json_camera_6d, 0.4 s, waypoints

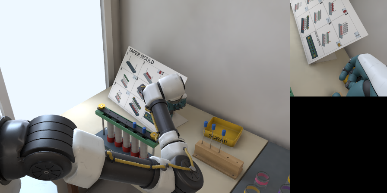R 98 71 1157, 5 83 56, 17 -56 81, 14, tips 17 26 106, 17 68 108, 7 44 74, -10 40 66, -21 39 59. Base. Camera 1729, 1 -83 -56
{"arm": {"position": [0.098, 0.071, 1.157], "rotation": [-0.985, -0.050, 0.166, 0.165, -0.558, 0.813], "gripper": 0.014, "thumb": [0.017, 0.026, 0.106], "index": [0.017, 0.068, 0.108], "middle": [0.007, 0.044, 0.074], "ring": [-0.010, 0.040, 0.066], "little": [-0.021, 0.039, 0.059]}, "base": [0.000, 0.000, 0.000]}

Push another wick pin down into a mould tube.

{"arm": {"position": [0.266, 0.100, 1.158], "rotation": [-0.924, -0.116, 0.365, 0.370, -0.522, 0.769], "gripper": 0.014, "thumb": [0.017, 0.026, 0.106], "index": [0.017, 0.068, 0.108], "middle": [0.007, 0.044, 0.074], "ring": [-0.010, 0.040, 0.066], "little": [-0.021, 0.039, 0.059]}, "base": [0.000, 0.000, 0.000]}
